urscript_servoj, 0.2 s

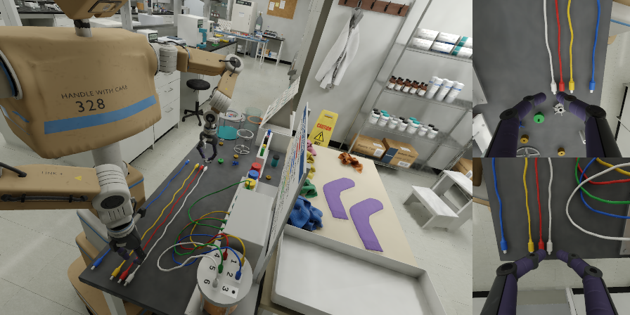R joints 79 22 -104 90 -69 -10 142, 376 -176 96, 1 5 -100, 97 24 2, 16, tips 0 -16 146, 0 16 146. L joints 86 63 -123 130 -63 -23 167, 212 366 103, -4 2 -100, -97 -25 3, 16, tips 0 16 146, 0 -16 146. Torso joints 617. Base. Camera 749 -362 752, -38 73 -57, 82 55 16
servoj([1.3707, 0.3882, -1.8073, 1.5651, -1.2040, -0.1747, 2.4851]) # right
rq_move(223) # right
set_thumb([0.000, -0.016, 0.146]) # right
set_index([0.000, 0.016, 0.146]) # right
servoj([1.4984, 1.0984, -2.1531, 2.2664, -1.1042, -0.4069, 2.9083]) # left
rq_move(223) # left
set_thumb([0.000, 0.016, 0.146]) # left
set_index([0.000, -0.016, 0.146]) # left
set_torso([0.617])
set_base([0.000, 0.000, 0.0000])

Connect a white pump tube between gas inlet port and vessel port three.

servoj([1.3471, 0.3373, -1.8398, 1.5090, -1.2050, -0.1956, 2.4716]) # right
rq_move(222) # right
set_index([0.000, 0.016, 0.147]) # right
servoj([1.3835, 1.1652, -2.1277, 2.2366, -1.0017, -0.4891, 2.8350]) # left
rq_move(222) # left
set_thumb([0.000, 0.017, 0.146]) # left
set_base([0.000, 0.000, 0.0003])
